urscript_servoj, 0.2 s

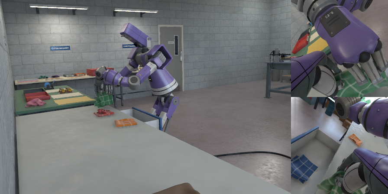R joints 59 28 -32 111 -108 93 143, 426 -58 928, 0 -1 -100, 1 100 -1, 0, tips 18 49 119, 22 63 125, 4 60 125, -13 56 122. L joints 75 9 -43 80 -113 87 138, 508 -59 928, -1 0 -100, 2 100 0, 0, tips 18 -48 120, 22 -62 125, 4 -59 124, -12 -56 121. Torso joints 445. Base. Camera 1135 1906 1257, -47 -86 -18, -87 48 -5
servoj([1.0301, 0.4880, -0.5507, 1.9298, -1.8825, 1.6261, 2.4924]) # right
rq_move(255) # right
set_thumb([0.018, 0.049, 0.119]) # right
set_index([0.022, 0.063, 0.125]) # right
set_middle([0.004, 0.060, 0.125]) # right
set_ring([-0.013, 0.056, 0.122]) # right
servoj([1.3176, 0.1534, -0.7497, 1.4018, -1.9688, 1.5141, 2.3999]) # left
rq_move(255) # left
set_thumb([0.018, -0.048, 0.120]) # left
set_index([0.022, -0.062, 0.125]) # left
set_middle([0.004, -0.059, 0.124]) # left
set_ring([-0.012, -0.056, 0.121]) # left
set_torso([0.445])
set_base([0.000, 0.000, 0.0000])

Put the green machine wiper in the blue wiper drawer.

servoj([1.0080, 0.4931, -0.5625, 1.9868, -1.8943, 1.6308, 2.5306]) # right
set_thumb([0.019, 0.067, 0.110]) # right
set_index([0.020, 0.043, 0.118]) # right
set_middle([0.005, 0.053, 0.121]) # right
servoj([1.2756, 0.1884, -0.7444, 1.4926, -1.9706, 1.5161, 2.4406]) # left
set_thumb([0.019, -0.068, 0.110]) # left
set_index([0.020, -0.042, 0.117]) # left
set_middle([0.005, -0.051, 0.121]) # left
